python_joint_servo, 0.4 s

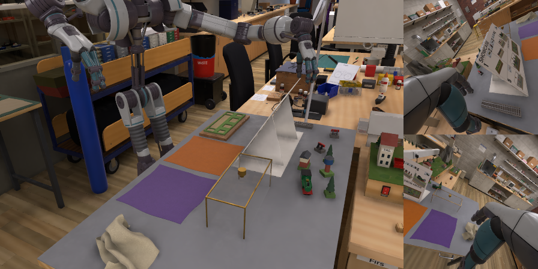R joints -4 143 -32 105 10 18 124, 545 -630 1254, 0 0 -100, 100 0 0, 119, tips 21 -14 152, 30 130 154, 6 130 155. L joints 67 48 -49 77 77 -67 -18, 812 343 1085, 0 0 -100, -80 59 0, 75, tips 21 -11 153, 30 -105 154, 6 -106 154. Torso joints 568. Base. Camera 1433 -1083 1506, -61 66 -44, 75 66 -3
right.servo_j([-0.062, 2.504, -0.559, 1.830, 0.166, 0.318, 2.162])
right.gripper.move(0.119)
right.move_thumb(0.021, -0.014, 0.152)
right.move_index(0.030, 0.130, 0.154)
right.move_middle(0.006, 0.130, 0.155)
left.servo_j([1.169, 0.833, -0.855, 1.352, 1.349, -1.162, -0.307])
left.gripper.move(0.075)
left.move_thumb(0.021, -0.011, 0.153)
left.move_index(0.030, -0.105, 0.154)
left.move_middle(0.006, -0.106, 0.154)
torso.move(0.568)
base.move(0.000, 0.000, 0.000)

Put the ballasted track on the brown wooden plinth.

left.servo_j([1.146, 0.786, -0.849, 1.270, 1.447, -1.182, -0.565])
left.gripper.move(0.070)
left.move_thumb(0.021, -0.014, 0.153)
left.move_index(0.030, -0.103, 0.154)
left.move_middle(0.006, -0.104, 0.154)
